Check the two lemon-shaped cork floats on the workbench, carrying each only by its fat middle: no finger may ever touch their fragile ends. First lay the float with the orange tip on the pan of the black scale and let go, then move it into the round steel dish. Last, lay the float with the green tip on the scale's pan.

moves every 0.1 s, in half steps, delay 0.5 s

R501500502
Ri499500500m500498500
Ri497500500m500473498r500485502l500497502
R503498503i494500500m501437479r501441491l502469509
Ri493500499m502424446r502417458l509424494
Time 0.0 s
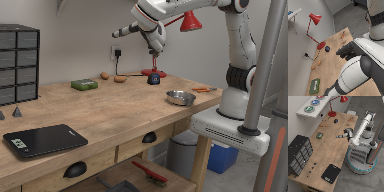C516 R495535563445544571582514555136t521485675i530648677m506649678r482650673l460647646e581486563

Rm503448440r503433425l510416454
Rm502480459r502472437l506449436
Rm501496485r501496469l501488453
Rm500499492r501500493l500502480
Ri500501500m500500494r500500497l501502492
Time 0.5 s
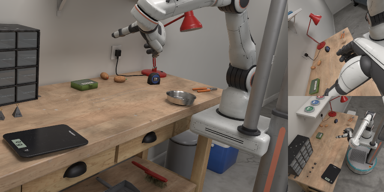C516 R495535563445544571582514555125t521485675i526648677m506614673r482623674l461636651e581486563

R500500506501498497500t500506501i500496500r500500498
R498504513504496492500t500511501i500490500
R496506520506492487500t500514501i500488500
R494508527509488482500t500513500i500489500
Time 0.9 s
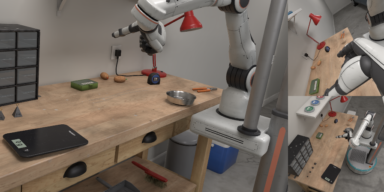C516 R495535563445544571582514555097t521484675i522643678m509562611r485557596l469554590e581486563

R494512534511486477500t500512500i500488500
R494514538512484473500t500512500i500489500
R492514540513484470500t500512500i500489500
R490512541513484470500t500511500i500488500
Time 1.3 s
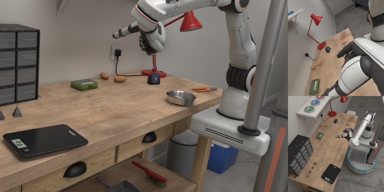C516 R494536564445545571582510557083t522493676i522635678m509562606r486557594l470556585e581485563

R490512541511484471500t500510500i500488500
R492512540511484469500t500510500i500495500
R492514540511482469500t500510500i500495500
R492512539509482470500t500506500i500491499m500500498r500500498l500500499
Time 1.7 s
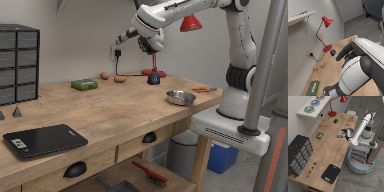C516 R493539571446549568574490566060t522510677i522620678m509562606r486557594l470556585e582484566

R492512540509484470500t500499500i500497500m500500499r500501500l500499500
R490512541509484470500t500501500i500498500m500500501l501500500
R490512541506482468500i499503500m500500501r500500501
R490512541506482468500
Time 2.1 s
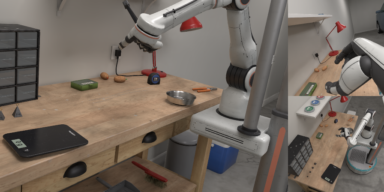C516 R491542579449555567562470572042t522521677i522608678m509562606r486557594l470556585e584483569

R490512541506482468500
R488512542505482471500
R488512542505482471500
R489512544505482469500
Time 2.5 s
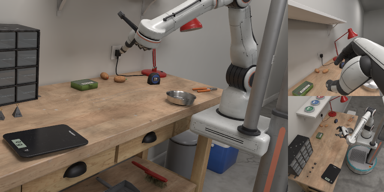C516 R489545588455562564543452577035t522526677i522603678m509562605r486557594l470555585e586481573

R488512542505480469500
R489514544505480469500
R489514544503480470500
R489514544503480472500
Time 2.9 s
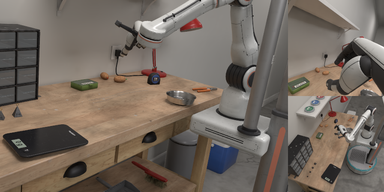C516 R486549596462570561519441579034t521528677i521605678m509562605r486557594l470556585e589479577

R488514546503480472500
R488514546503480472500
R488514548503478472500
R488514548503478472500
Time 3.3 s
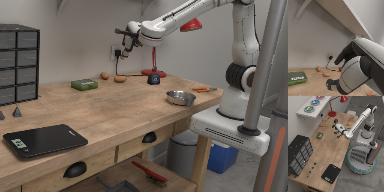C516 R484553606472576559492437577034t522528677i521605678m509562605r486557594l470556585e593477582

R487514549501478472500
R487516549501476472500
R487516551504474473500
R488518552505474475500
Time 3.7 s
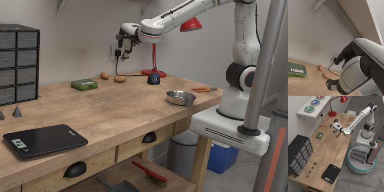C516 R481558617483581557463442572034t522528677i521605678m509562605r486557594l470556585e597476586

R488518552503474476500
R488518552503474478500
R488518554503472478500
R487518555503470478500
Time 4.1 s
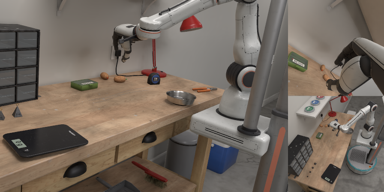C516 R479562626492583556442451564034t522528677i521605678m509562605r486557594l470556585e598475589

R487518557504470480500
R488520559504470482500
R488520559505470484500
R487522561506468485500
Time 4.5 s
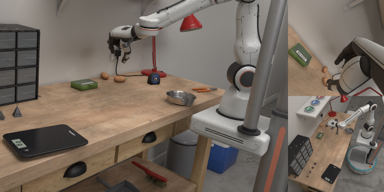C516 R476567638498582557419465548034t522528677i521605678m509562605r486557594l470556585e599475592

R487522563506466485500
R490524564506466487500
R488522567507466489500
R489526569508466491500
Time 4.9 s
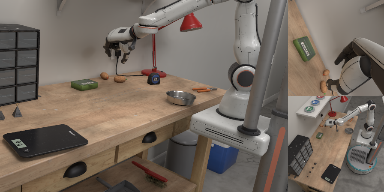C516 R473572649499581558407478530034t522528677i521605678m509562605r486557594l470556585e598475594

R485524570506466494500
R486526574508464493500
R487526576509464497500
R487528576508466499500
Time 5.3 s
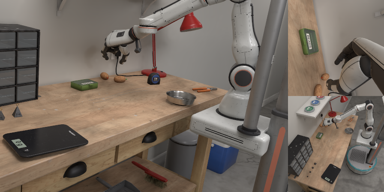C516 R470578664493579561400491501034t522528677i521605678m509562605r486557594l470556585e592477600

R484528573509470503500
R486532559509474503500
R490530546507478502500
R492526532505484503500
